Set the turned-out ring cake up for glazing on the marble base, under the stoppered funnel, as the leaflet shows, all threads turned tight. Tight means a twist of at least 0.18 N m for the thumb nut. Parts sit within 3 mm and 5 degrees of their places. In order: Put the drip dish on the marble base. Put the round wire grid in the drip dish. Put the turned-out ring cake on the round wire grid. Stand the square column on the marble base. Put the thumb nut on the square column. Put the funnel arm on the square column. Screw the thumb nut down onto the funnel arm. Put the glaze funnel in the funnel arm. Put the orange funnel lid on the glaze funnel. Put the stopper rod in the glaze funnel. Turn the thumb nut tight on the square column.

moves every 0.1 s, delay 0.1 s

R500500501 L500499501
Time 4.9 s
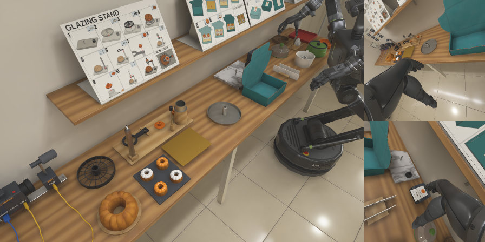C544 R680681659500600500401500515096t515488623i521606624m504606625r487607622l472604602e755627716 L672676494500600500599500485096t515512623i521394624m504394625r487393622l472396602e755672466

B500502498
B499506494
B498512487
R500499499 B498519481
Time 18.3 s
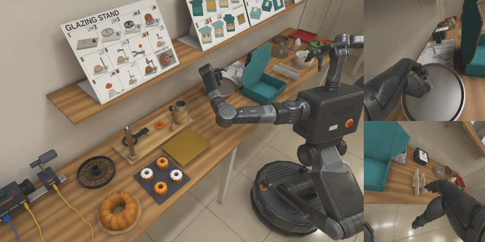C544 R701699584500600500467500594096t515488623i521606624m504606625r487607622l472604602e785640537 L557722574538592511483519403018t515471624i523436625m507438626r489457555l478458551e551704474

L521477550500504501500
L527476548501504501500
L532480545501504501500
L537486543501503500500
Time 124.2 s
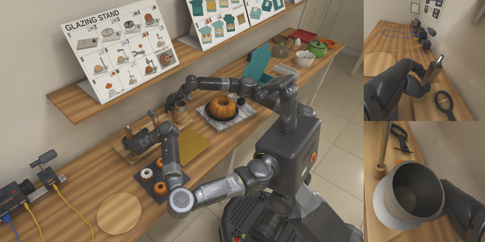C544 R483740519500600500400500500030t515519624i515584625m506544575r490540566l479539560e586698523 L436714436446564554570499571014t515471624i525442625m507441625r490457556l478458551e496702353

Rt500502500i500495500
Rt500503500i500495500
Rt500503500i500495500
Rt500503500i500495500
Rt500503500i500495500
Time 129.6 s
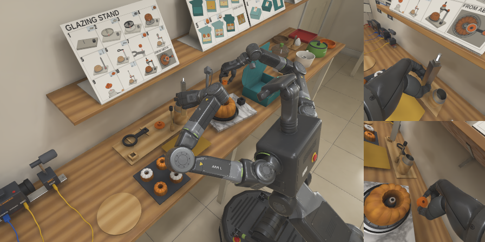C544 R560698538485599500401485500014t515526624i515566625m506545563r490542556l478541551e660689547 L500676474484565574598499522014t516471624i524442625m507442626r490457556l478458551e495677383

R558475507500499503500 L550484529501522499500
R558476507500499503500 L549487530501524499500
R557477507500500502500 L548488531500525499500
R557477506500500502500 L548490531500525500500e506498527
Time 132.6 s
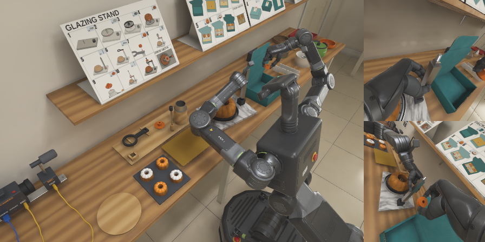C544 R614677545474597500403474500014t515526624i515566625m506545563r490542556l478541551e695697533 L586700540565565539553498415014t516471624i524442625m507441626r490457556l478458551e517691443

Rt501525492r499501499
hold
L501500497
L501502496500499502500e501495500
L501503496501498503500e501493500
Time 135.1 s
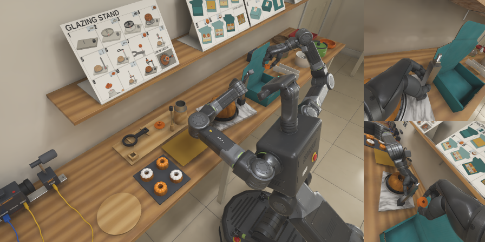C544 R614677545474597500403474500014t514526624i515566625m506545563r489543556l478541551e695697533 L586711539563566541554500416014t515471624i525442626m506441626r490457556l478458551e515693442

Lt501486496i498507498m500507497
L499501498t500499500i500501500m500501500
Lt500501500i500499500m500499500
L498499497t500501500i500499500m500498500
L493493494t499501500i500498500
L487485490t499502500i500497500m500498500
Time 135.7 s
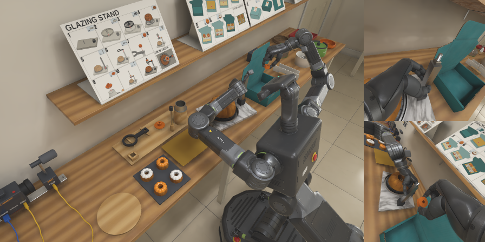C544 R614677545474597500403474500014t514526624i515566625m506545563r489543556l478541551e695697533 L586711539563566541554500416018t516473624i525440626m506439626r490457556l478458551e515694442

L481479487500500501500t499507499i500490499m500491499r500502502l500501501e489485485
L477478484499499501500t500511499i499486499m500486499r500502506l500502505e488485483
L468481481499498502500t500515500i499483499m500483499l500501504e483489477
L460487477498498502500t500516501i499483500m500483500l501502504e479496472
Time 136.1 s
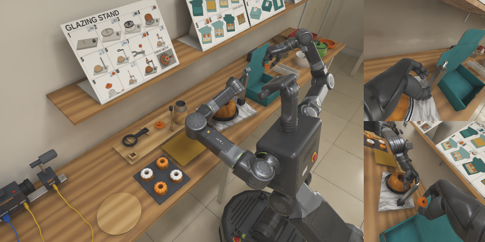C544 R614677545474597500403474500014t514526624i515566625m506545563r489543556l478541551e695697533 L579705535562567541555500416034t515479624i525430625m506431625r490459558l478460552e511689436

L451491474498498503500t500517500i500483500m500483500r500500502l501501504e476497465
L448493472498497503500t500517500i500483500m500483500r500500502l501500504e477499463
L447493471498497503500t500517499i500486501m500483500r500500502e479498461
L449494472497497503500i500489500m500487500r500500502
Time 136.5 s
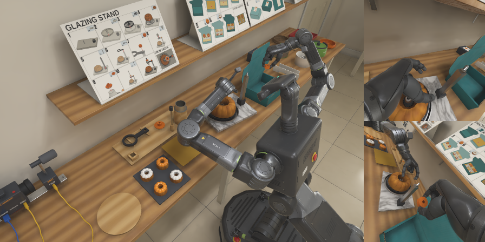C544 R614677545474597500403474500014t514526624i515566625m506545563r489543556l478541551e695697533 L561701526558570542558500419077t515501624i524408625m506408625r490460563l479461558e502688423

L448493472497496504500t500504499i500494499r500500502l500500501
L448494471497495505500r500500502
R500499499 L447493470497495505500
L447493470496495505500e491496464
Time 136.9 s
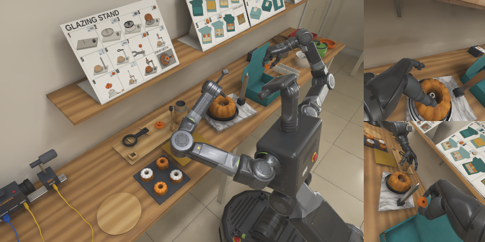C544 R614677545474597500403474500014t514526624i515566625m506545563r489543556l478541551e695697533 L541700515553574542562500422096t515510623i524396625m506396625r490460565l479461560e495688408

L448492470495495505500e494494467
L449492470495494505500e496494469
L450491469495493506500
Rt503525491 L451492468494492507500
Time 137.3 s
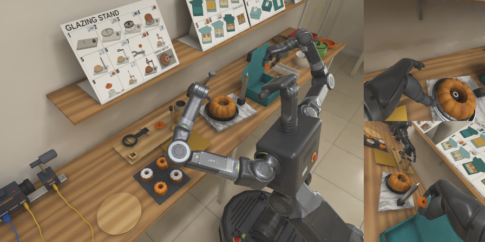C544 R614677545474597500403474500014t514526624i515566625m506545563r489543556l478541551e695697533 L520697504545580541568500427096t515510623i524396625m506396625r490460566l479461560e493687394

L451492468493492507500
L452491468493491507500
L452495468492491507500e501494480
L450499469492490507500e502493481
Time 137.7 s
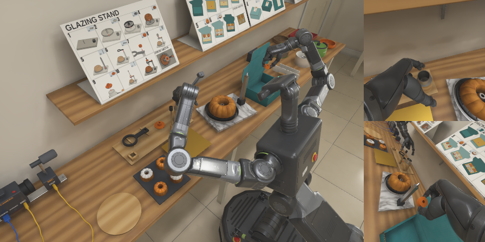C544 R614677545474597500403474500014t515527624i515566625m506545563r489543556l478541551e695697533 L501695491533586538575500434096t515510623i524396625m506396625r490460566l479461560e492685384

L449505471492491506500
L449509473493492506500
L449516475493493505500
L449519477493493505500
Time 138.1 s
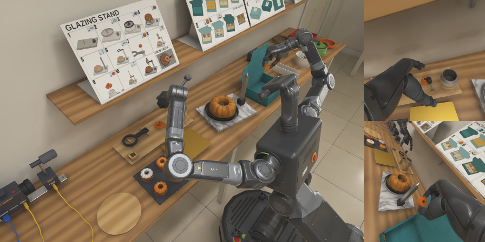C544 R614677545474597500403474500014t515527624i515566625m506545563r489543556l478541551e695697533 L481696480521592532583500444096t515510623i524396625m506396625r490460566l479461560e493684377

L449521478494494504500
L449523479495494503500e499509493
L450524480496495503500e499508495
L450525481496496503500e499507498
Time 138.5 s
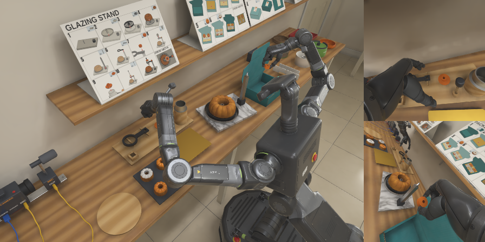C544 R614677545474597500403474500014t515527624i515566625m506545563r489543556l478541551e695697533 L461705471514596525587500451096t515510623i524396625m506396625r490460566l479461560e492688374

L451527481496496503500
L451527482497496503500
L454528484497496502500
L458525486498497502500
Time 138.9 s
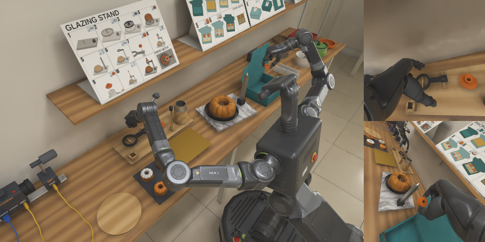C544 R614677545474597500403474500014t515527624i515566625m506545563r489543556l478541551e695697533 L441716464510597521590500456096t515510623i524396625m506396625r490460566l479461560e492691374

L467520489
L476514491499499501500
L488507495499499501500
hold
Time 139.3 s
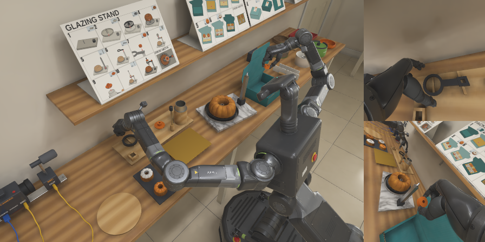C544 R614677545474597500403474500014t515527624i515566625m506545563r489543556l478541551e695697533 L427724459509598519591500458096t515510623i524396625m506396625r490460566l479461560e491695377

hold
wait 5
L501499500
hold
hold
